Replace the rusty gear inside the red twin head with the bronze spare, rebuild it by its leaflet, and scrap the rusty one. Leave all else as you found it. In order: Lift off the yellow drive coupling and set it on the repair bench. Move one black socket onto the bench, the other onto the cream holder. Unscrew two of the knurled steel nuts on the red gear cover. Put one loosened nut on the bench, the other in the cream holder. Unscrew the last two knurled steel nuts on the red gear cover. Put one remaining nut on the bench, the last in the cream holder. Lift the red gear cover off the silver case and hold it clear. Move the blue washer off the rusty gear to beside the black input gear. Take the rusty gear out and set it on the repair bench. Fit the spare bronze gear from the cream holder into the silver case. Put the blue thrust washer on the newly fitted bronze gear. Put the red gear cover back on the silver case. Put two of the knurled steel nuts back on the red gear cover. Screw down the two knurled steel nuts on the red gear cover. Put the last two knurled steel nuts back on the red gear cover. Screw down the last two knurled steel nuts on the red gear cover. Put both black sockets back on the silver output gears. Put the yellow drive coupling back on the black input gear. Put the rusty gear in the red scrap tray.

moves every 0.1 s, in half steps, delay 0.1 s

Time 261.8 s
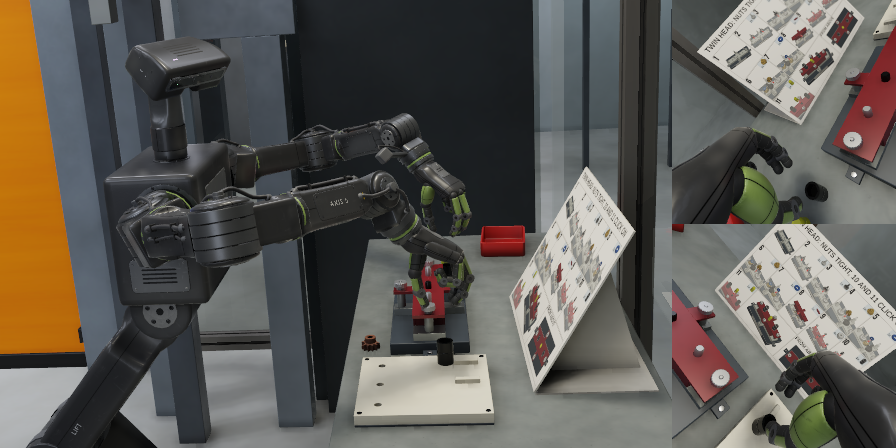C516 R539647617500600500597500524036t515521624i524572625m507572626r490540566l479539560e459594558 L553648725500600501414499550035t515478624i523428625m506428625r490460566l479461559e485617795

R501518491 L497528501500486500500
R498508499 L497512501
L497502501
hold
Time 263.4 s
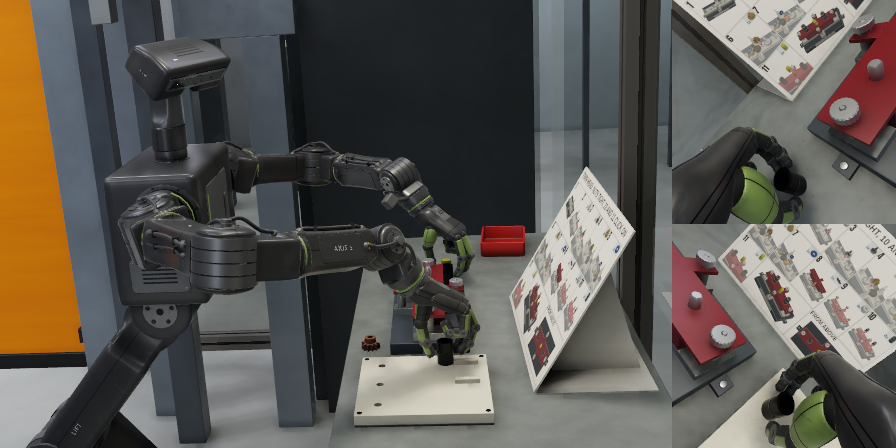C516 R539666614500600499597500526036t515521624i524572625m507572626r490540566l479539560e460602557 L553669724500600500410500543035t515478624i523428625m506428625r490460566l479461559e483625795

Rt500506500i500495500m500493500 Lt500494500i500505500m500506500
Rt500502500i500499500m500498500 Lt500499500i500501500m500501500
Rt501508499i500497500m499496499r500500499l500500499 Lt500493499i500503500m500503499r500500499l500500499
Rt500504500i500495500m500494500r500501500l501500500 Lt500496500i500504500m500505500r501500500l500501500
Ri500495500m500495500l500500501 Lm500504500
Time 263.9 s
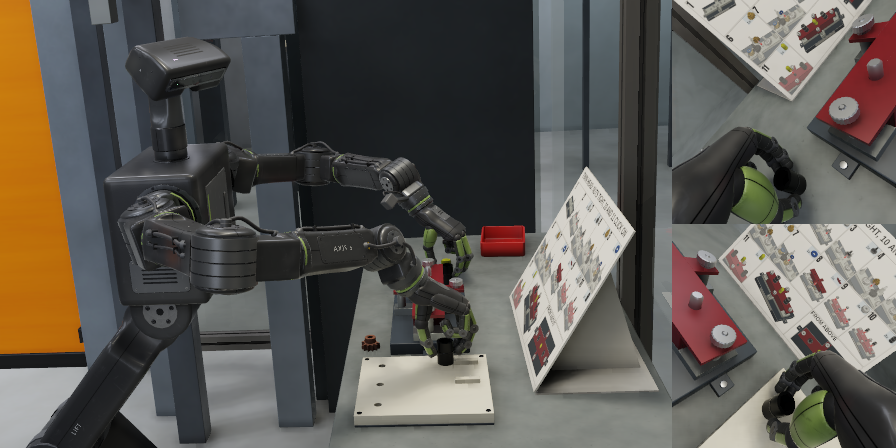C516 R539666614500600499597500526029t515525624i524570625m506569625r490540566l479539559e460602557 L553669724500600500410500543029t515475624i523431625m506431625r490460566l479461559e483625795

Rt500498500i500495500m500495500l500500501 Lt500498500i500504500m500504500r500500501l500500501
Rt500503499i500499500m500498499 Lt499500500i500501500m500501500
Rt501511497i499496499m500496498r500500497l500500498 Lt500493498i500504499m500503499r499500499l500499499
Rt502519495i499494498m500494497l501500497 Lt501486496i499507498m500506498r500500497l501500497
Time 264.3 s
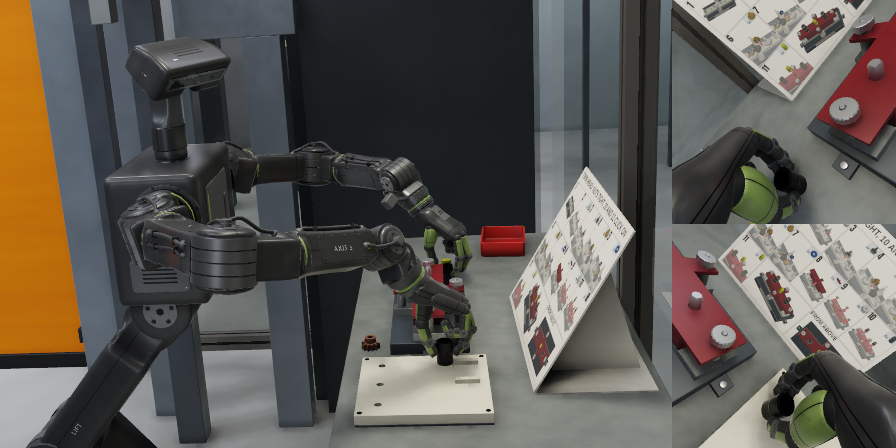C516 R539666614500600499597500526022t515527624i524565626m506564625r490541566l479539560e460602557 L553669724500600500410500543023t515472624i524434626m506435625r490460566l478461560e483625795

Rt502519495i499493498m499493497r500500497 Lt502482495i499509498m500508497l501500497
Ri499491497m499492497r500500497l501501497 Lt502484495i499509497r500500497l501499497
Rm499491497r500500497 Lt502483495i499510497m499508497r500500497
Rr500500497l500500498 Lt502486496i499508497m499507497r500500497l500500498
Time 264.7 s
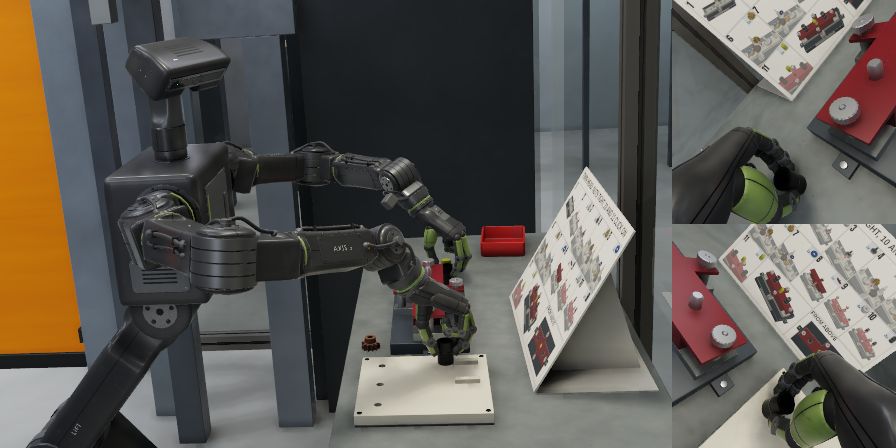C516 R539666614500600499597500526019t515530624i524565625m506564625r490541563l479539557e460602557 L553669724500600500410500543019t515470624i524435625m507436625r490460563l479460556e483625795

Rt501514496i499492498m500493497r500500497l500500498 Li498508498r500500497l500500498
Rt501511497i499494499m501495498l500500498 Lm500506498r500500497l500500498
Rr500501497l500501498 Ll500499498
Rt500511497l500501498 Lr500499498l500499498
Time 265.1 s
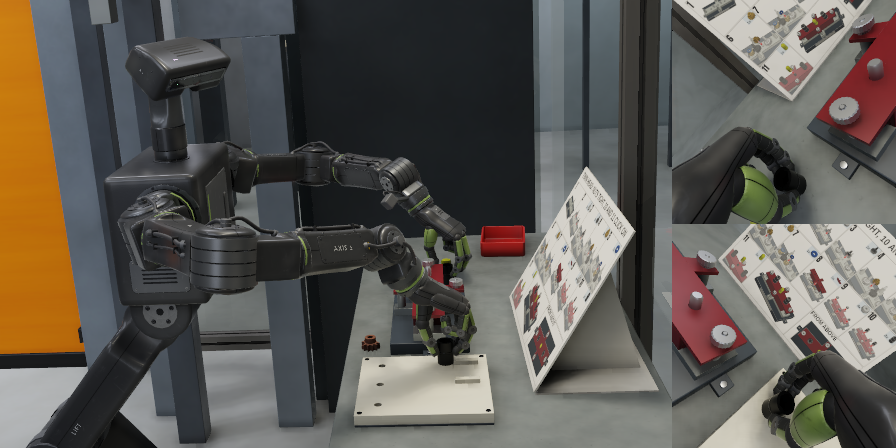C516 R539666614500600499597500526019t515530624i524565625m506563625r490540559l479540554e460602557 L553669724500600500410500543019t515470624i524435625m506437625r490460560l479460554e483625795

R498496499l500501498 L500494500
R498482499500496500500r500501498e499486502 L500480500500502500500
R498462499501494498500 L498462499500506500500r500499499l500499499e503480502
R497440501501490498500t501513497i499493498m499493498r499501499l500501499 L497438501500510500500
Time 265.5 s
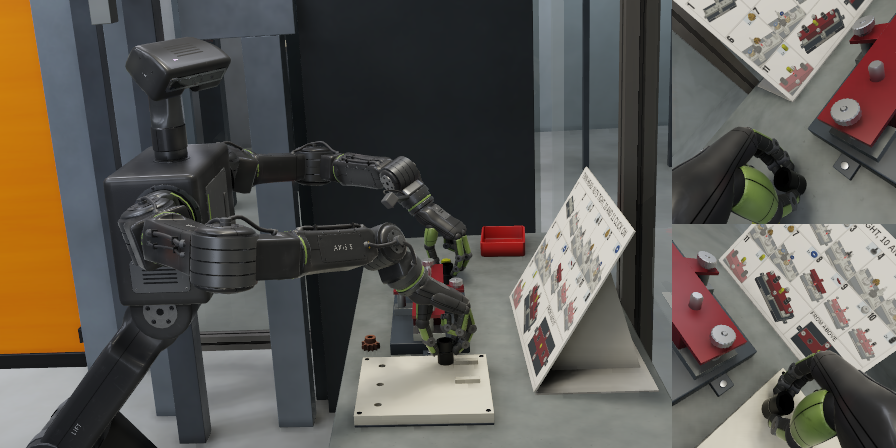C516 R539665614500600499596500527020t515530624i524565626m507564625r490542557l478541551e460600557 L553668724500600500410500544019t516470624i524435625m506437625r490459558l478459552e483624795

R496424502500486500500t501514496m499493497r499501500 L497418501500512500500t501484495i499509497m500507497
R497414508500484500500t501516495i498492497m499492497 L500408500500516500500t501483495i499510497r499499499
R497414519500482500500t501517494i498491497r500501500 L497406493500518500500
R495438547500480500500m500492497 L489422469500518500500t502483495r499499499
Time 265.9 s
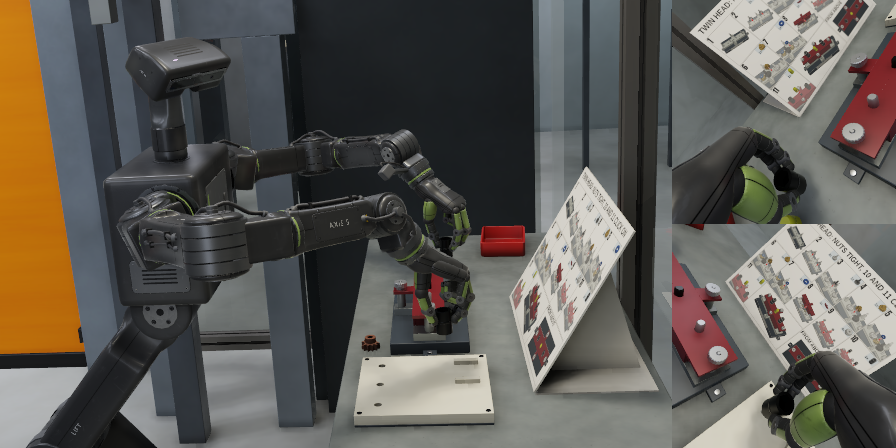C516 R539649615501600500593500536019t515530624i524565625m506563625r490543556l478542551e457596557 L553652724500600500415500552019t515470624i524435625m506437625r490458557l478458551e484618795

R494466575500480500500e536472529 L480442444500520500500r500499499
R494484589500480500500 L471466424499520502500
R493494591500482500500 L468486414499518502500
R492498593500484500500 L468498410500516500500e537494458
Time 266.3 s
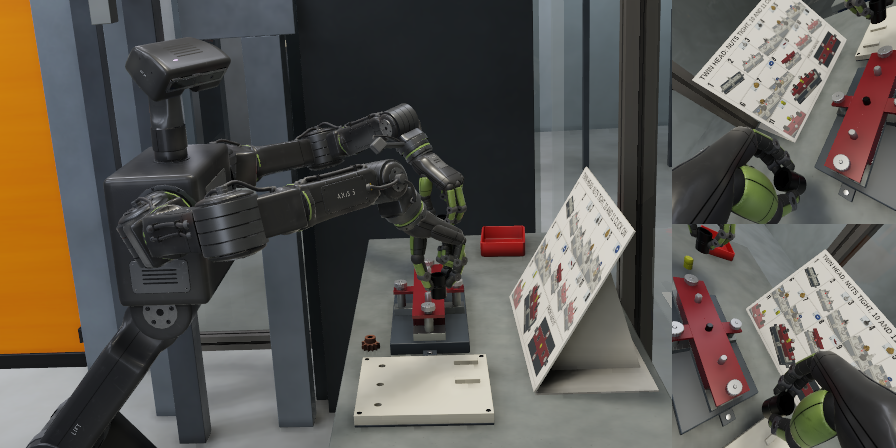C516 R538640629500600500587500550019t515530624i524565625m506563625r490543556l478542551e464590562 L549639713500600500423500564019t515470624i524435625m506437625r490457556l478458551e491614790

R491498590500484500500 L468500410500516500500
R492506578500484500500e543492540 L469506420500516500500
R493516562503486499500e534496532 L473514435498514499500
R495524537503492499500 L485524461498508499500
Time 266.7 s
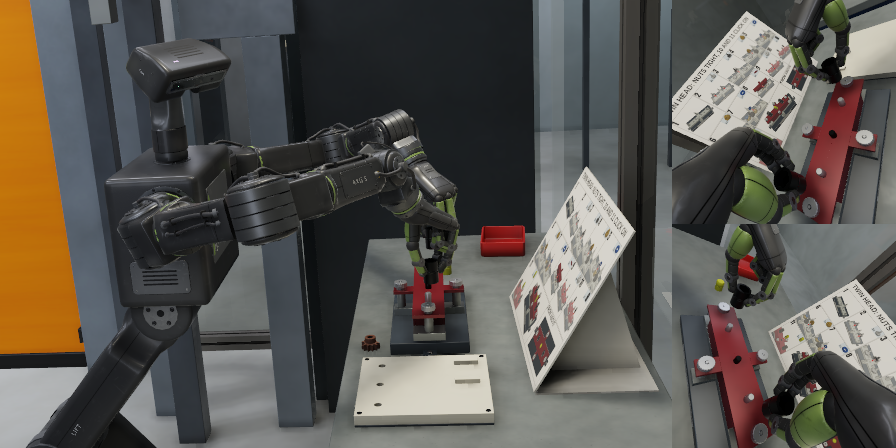C516 R537641648500600499580500560019t515530624i524565625m506563625r490543556l478542551e474588571 L543640694500600501432499573019t515470624i524435625m506437625r490457556l478458551e499613780

R496526514500496500500 L493526486500504500500
R498516503 L497516498
R497502501
hold
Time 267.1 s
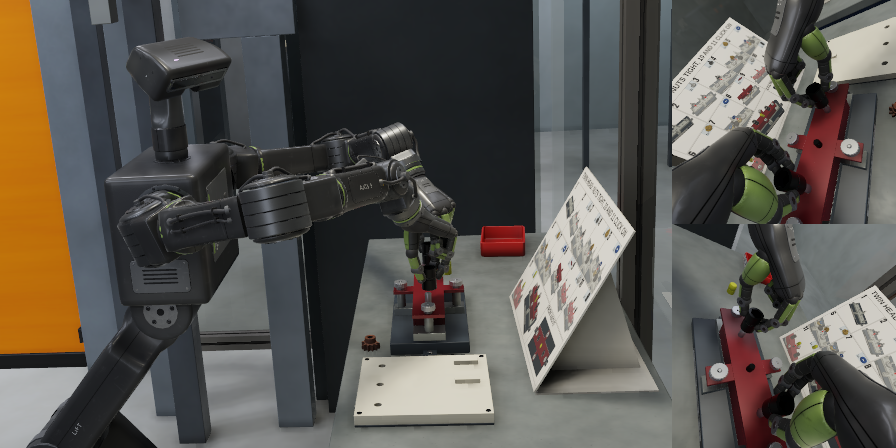C516 R537647653500600500577500564019t515530624i524565625m506563625r490543556l478542551e477589574 L541645689500600500435500576019t515470624i524435625m506437625r490457556l478458551e500616777

hold
hold
R498502499 L496500499
R497506498 L494504501
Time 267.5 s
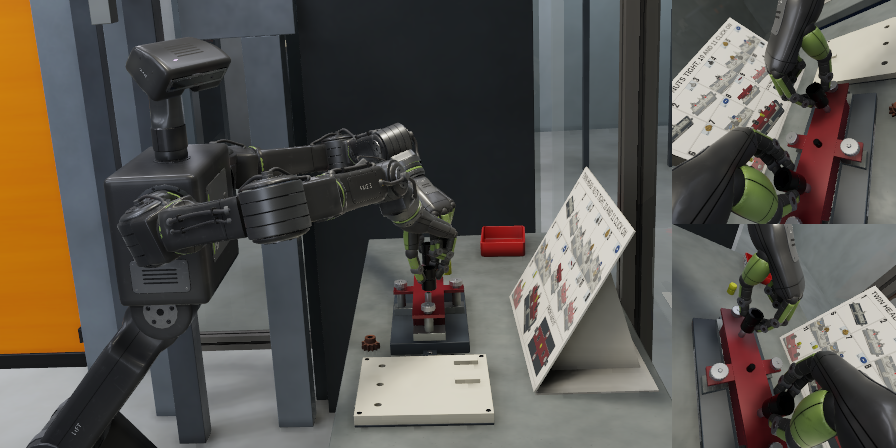C516 R537647653500600500577500564019t515530624i524565625m506563625r490543556l478542551e477590573 L541645689500600500435500576019t515470624i524435625m506437625r490457556l478458551e500616777

R496508499 L494508501
R497508501 L496508502
R497508501 L497508501
R497508501 L498508499
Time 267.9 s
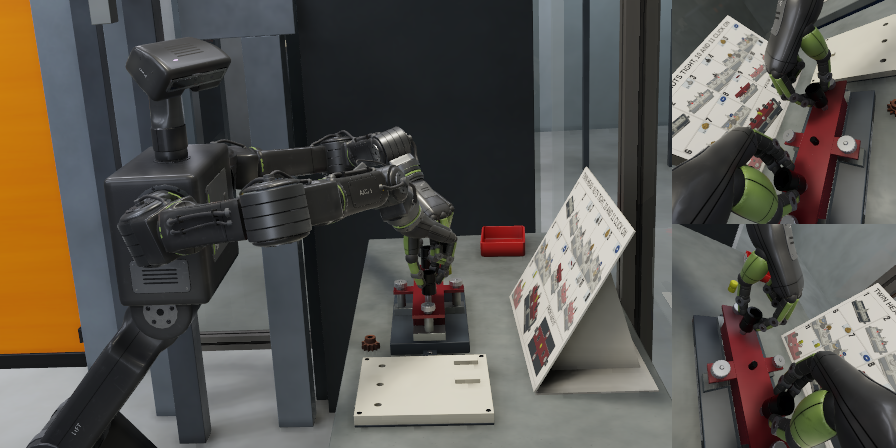C516 R537649653500600500577500564019t515530624i524565625m506563625r490543556l478542551e477591573 L540647689500600500435500576019t515470624i524435625m506437625r490457556l478458551e500617778

R497508501 L498508499500502500500
R498508499 L497508501
R498508499 L497508501
R497508501 L497508501
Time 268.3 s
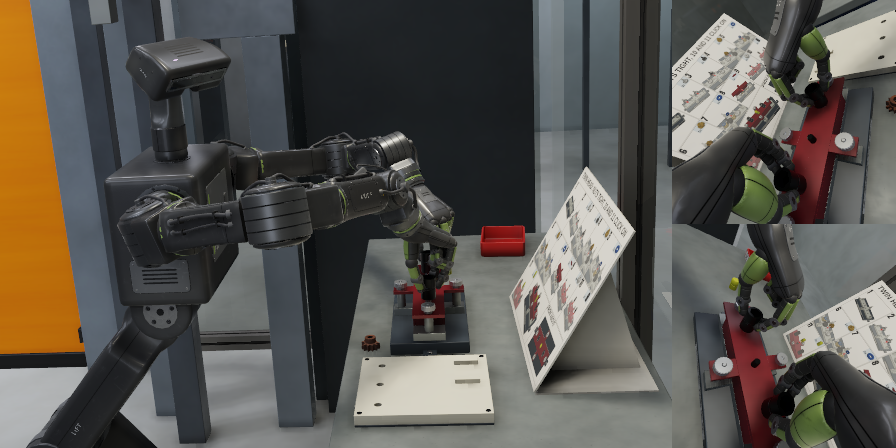C516 R537651653500600500577500564019t515530624i524565625m506563625r490543556l478542551e477592573 L540650689500600500436500577019t515470624i524435625m506437625r490457556l478458551e499618778

hold
R500500500
hold
hold
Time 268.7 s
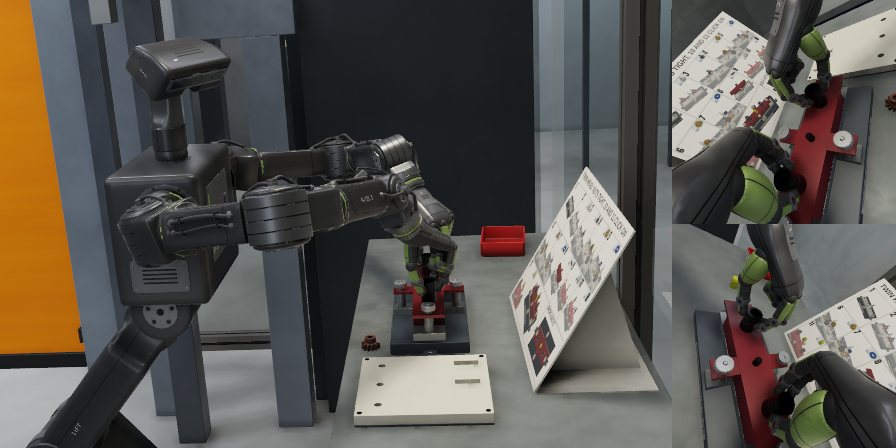C516 R537652653500600500577500564019t515530624i524565625m506563625r490543556l478542551e478592573 L540651689500600500436500577019t515470624i524435625m506437625r490457556l478458551e499619778

R498502499t502520493i498489496m500490496 L497502501t503479493i498512496m500509496
R498506499t503531487i498484494m500485493l500500501 L498508499t505469487i497517494m500514494
R498510499t503532487i497483494 L498510499t505468486i497518494
R498512499t503533486i497483494m499484493 L497512501t505467486i497519494m499515494
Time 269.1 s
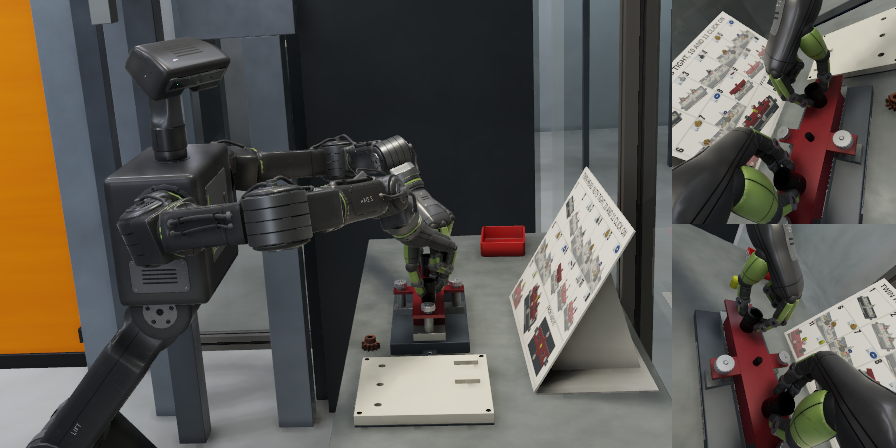C516 R536653653500600500577500564018t515530624i524564625m507563625r490543556l478542551e478593573 L540651689500600500436500577018t515469624i524435625m506437624r490457556l478458551e499619778

Rl501500500 L497512501
L498510499
R498504499 L498504499
R498498499 L497498501
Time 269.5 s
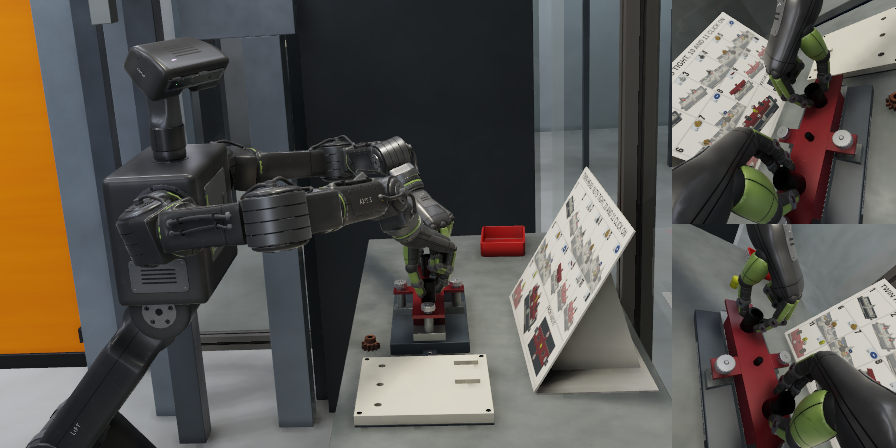C516 R536653653501600500577499564018t515530624i523564625m506562625r490543556l478542551e478593573 L540651689500600500436500577017t515469624i525436625m505438625r490457556l478458551e499619778

R498494499 L497494501
R498490499 L497492501
R498496499 L497496501i496519492m500515493
R498502499 L497502501
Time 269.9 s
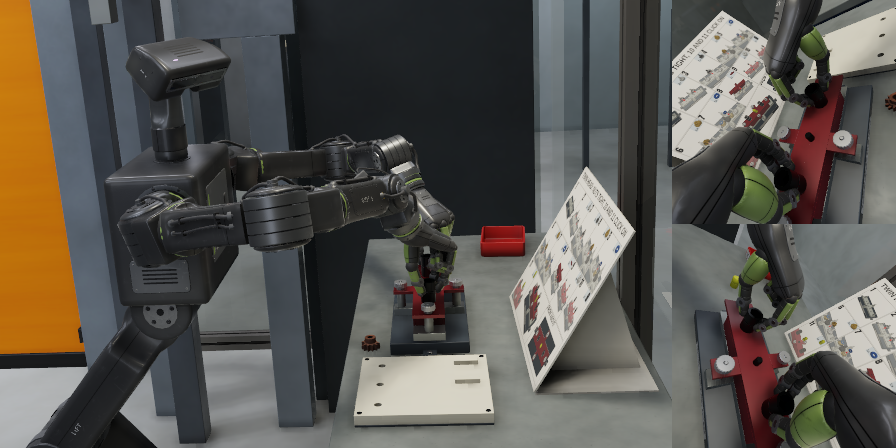C516 R536653653500600500577500564018t515531624i523564625m506562625r490543556l478542551e478593573 L540651689500600500436499577017t516469624i525435626m505438625r490457556l478458551e499619778

R498502499 L497504501
hold
R500502500
hold
R498498499 L498498499
hold
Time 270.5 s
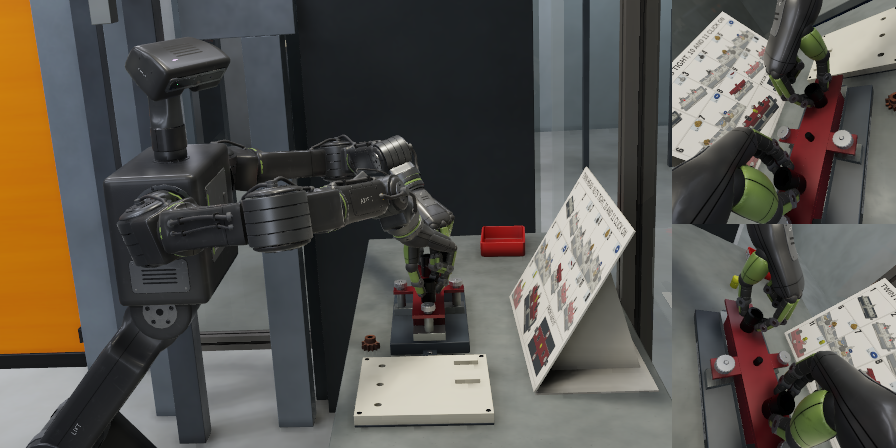C516 R536653653500600500577500564018t515530624i523564625m506562625r490543556l478542551e478593573 L540651689500600500436500577017t516469624i523435625m505438625r490457556l478458551e499619778

hold
hold
R498498499 L498498499
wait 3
Rt503531487m500485493 Lt503469486i497519493m500513494
Rt501516495i499492498m500493497 Lt501484495i499509497m500507497
Rt500499500i500501500m499500500 Lt500501500i501500500m500499500
Rt500498500i500502500m499502500 Lt500502500i500498500m500498500
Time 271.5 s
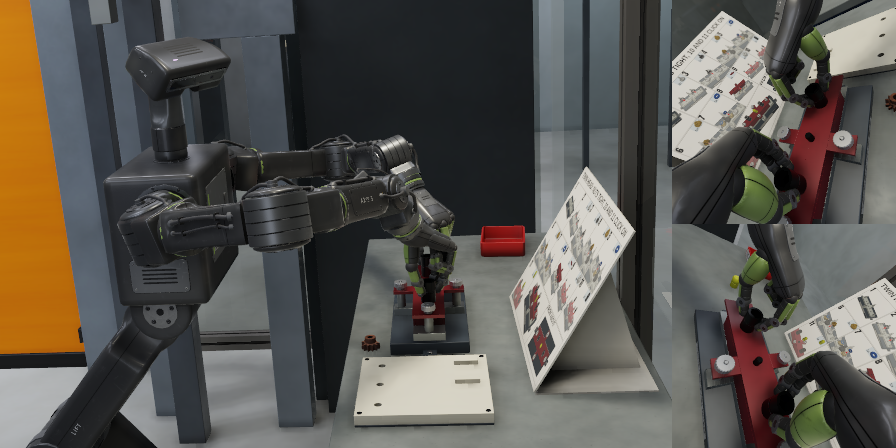C516 R536653653500600500577500564018t515530624i524565625m506563625r490543556l478542551e478593573 L541651689500600500436500577018t516469624i523435625m505438625r490457556l478458551e499619778

Rt500496500i500504500m500504500 L497498501t500504500i499496500m500496500
Rt500492500i500508500m501509500r500499502l500499502 Lt500508500i499492500m500491500r500502502l500501502
R497498501i500508500r500498504 Lt499508500i500492500m501491500r500501504
Rt500496500i500502500m500504500r500498507l501498505 Lt499505500i501498500m501495500r500503505l501502505
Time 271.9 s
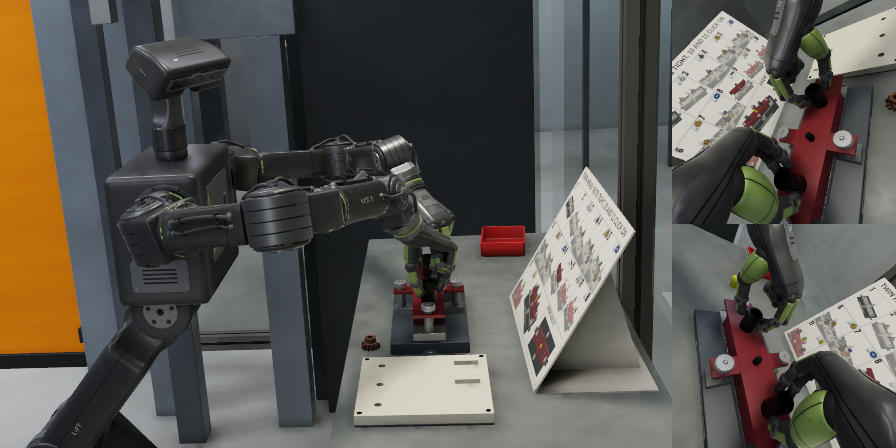C516 R537653652500600500577500564028t515526624i524570625m506568625r490543557l478542552e478593573 L540651689500600500436500577028t516474624i523430625m505433625r490458556l478458551e499619778

Rr500500504l500499504 Lt499501500r500501506l501501503
R497488501r500500504l500500503 L497488501500498500500
R497472501500502500500l500500502 L497470501500494500500i500501500r500499503l501502503
R497446498500506500500r500500502 L502450511500488500500r500500502
